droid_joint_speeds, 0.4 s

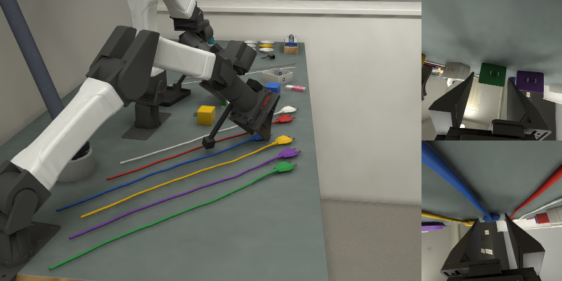R joints 64 58 53 20 98 7, 361 272 814, 45 60 -66, -80 60 0, 52. L joints -78 -3 136 39 40 -79, 213 522 832, 77 -7 -64, 10 100 0, 70. Camera 553 -894 1297, -24 89 -39, 97 26 -1

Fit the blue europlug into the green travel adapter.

[0.00, -0.01, 0.02, -0.03, 0.00, 0.00, 0.67, 0.00, 0.00, -0.01, 0.00, 0.00, 0.00, 0.47]
